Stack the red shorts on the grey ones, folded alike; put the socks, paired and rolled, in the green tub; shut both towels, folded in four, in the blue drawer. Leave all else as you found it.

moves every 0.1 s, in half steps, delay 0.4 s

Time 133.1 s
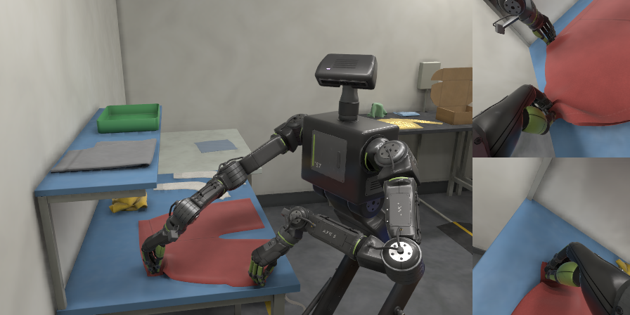C519 R433683525499600500400499509000t515545625i521554626m503550626r488547622l472549609e493631593 L517685514500600500599500516000t519450619i521436626m504441624r488443622l472441609e597639464

Rt508544473i498475487m502488493 Lm500506498r500502500l500502500
Ri498474487 Lt505479487
R503504502t508538475 Li492522490
Lm501507497r500501500l500501500
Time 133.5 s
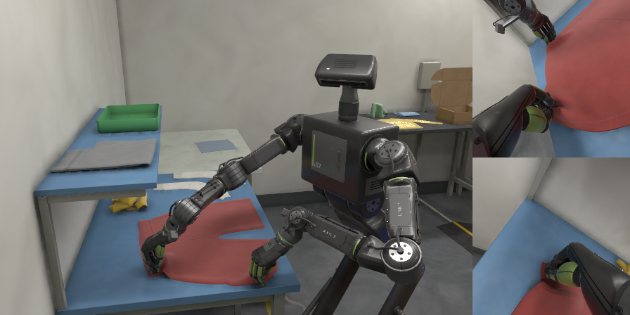C519 R433683524500600500400500509000t514548624i521553626m503549625r488547622l472549609e493632593 L517685513500600500599500516000t515444617i528441625m504446622r488445622l472443609e597639464

Rm503489494 L502500501t506480486
Rt508532477 Li494523490
Rt508532478
hold
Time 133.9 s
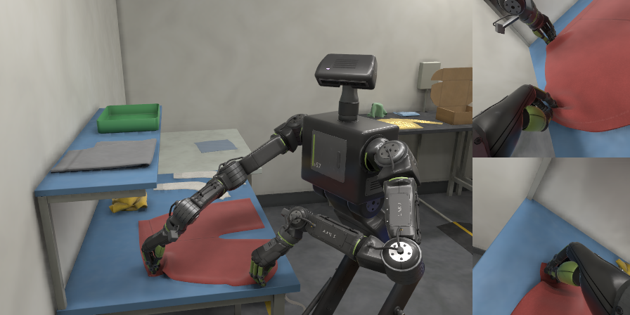C519 R433683525499600500400499509000t513557621i522552626m502547624r488547622l472549609e493632593 L517685514500600500599500516000t514442617i526441625m503445623r488446622l472444609e597639464

Li495524489
hold
hold
hold
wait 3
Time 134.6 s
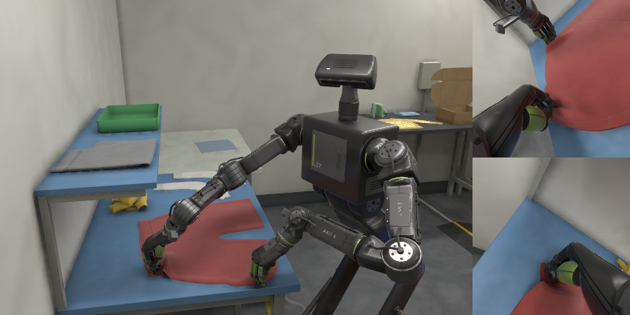C519 R433683525499600500400499509000t514558621i522552626m504547625r488547622l472549609e493632593 L517685514500600500599500516000t514442616i526441625m503446623r488447622l472445609e597639464

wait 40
R502504501t507529480i497477488m501490494
R499504502t504515491i497485493m501495497r500503500l500503501
R496504502t502489501i500502499m500508500r500510500l499509501
Rt502483504i500502500m500507501r500507500l500507500
R495502504t503478504i502512501m500512501r500512500l500513500
R495502504t501479505i500509501m500512502r500504500l501505500
R496502502t501474506i500518501m500518502r500509500l500508500
R496500502t501477507i499515502m500512503r500503500l500502500
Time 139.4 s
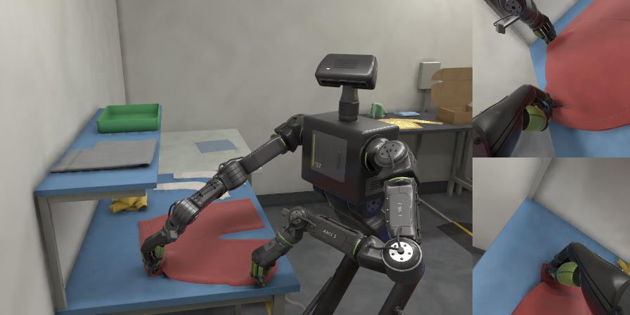C519 R433683525500600500400500509000t513557620i521552625m504549624r488552622l472554610e493631592 L517685513500600500599500516000t514442616i526441625m503446623r488447622l472445609e597639464

R495500504t501472507i499522501m500516503r500508500l500507500
R494502505i498516501m500508502r500504500l500504500
R495502504t500484501i498516500m500511501r500507500l500507500
R495502504t500484501i498513500m500512502r500506500l500506500
